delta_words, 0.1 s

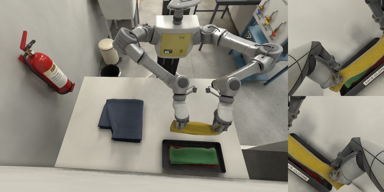R 167 720 215, -3 95 -32, 4 -31 -95, 4, tips 16 34 135, 24 53 135, 7 55 136, -11 52 131. L 345 720 201, -2 95 -32, 20 31 93, 6, tips 16 -34 135, 26 -55 136, 7 -59 136, -12 -53 132. Base. Camera 919, -4 87 49, 100 4 0

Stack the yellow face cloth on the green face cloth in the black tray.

R right 3 up 6 near 20 tipnear 1 ccw 1 close 4t503526490i497485494m499492496r500500499 L right 3 up 6 near 19 tipnear 1 ccw 1 close 6t503472490i496515494m499509496r500502499 B500500500
